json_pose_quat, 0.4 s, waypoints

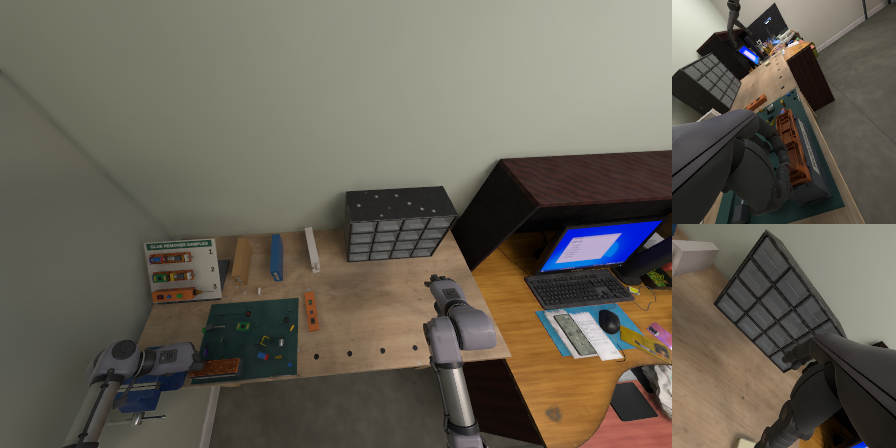R 445 -337 1108, 8 -22 -97, 100 -2 9, 96, tips 15 -12 123, 26 105 124, 5 106 125, -16 106 122, -40 102 103. L 357 436 956, 0 -5 -100, -17 98 -5, 0, tips 15 -39 108, 21 -52 110, 5 -45 63, -12 -42 56, -28 -39 51. Base. Camera 235 -7 1804, 61 -6 -79, -9 -100 0
{"right": {"position": [0.445, -0.337, 1.108], "rotation": [0.110, 0.714, 0.690, -0.047], "gripper": 0.096, "thumb": [0.015, -0.012, 0.123], "index": [0.026, 0.105, 0.124], "middle": [0.005, 0.106, 0.125], "ring": [-0.016, 0.106, 0.122], "little": [-0.040, 0.102, 0.103]}, "left": {"position": [0.357, 0.436, 0.956], "rotation": [0.003, 0.086, -0.996, 0.026], "gripper": 0.000, "thumb": [0.015, -0.039, 0.108], "index": [0.021, -0.052, 0.110], "middle": [0.005, -0.045, 0.063], "ring": [-0.012, -0.042, 0.056], "little": [-0.028, -0.039, 0.051]}, "base": [0.000, 0.000, 0.000]}

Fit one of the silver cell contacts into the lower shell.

{"left": {"position": [0.356, 0.437, 0.950], "rotation": [0.053, 0.088, -0.995, 0.022], "thumb": [0.019, -0.059, 0.096], "index": [0.019, -0.033, 0.095], "ring": [-0.011, -0.041, 0.057], "little": [-0.027, -0.039, 0.051]}}
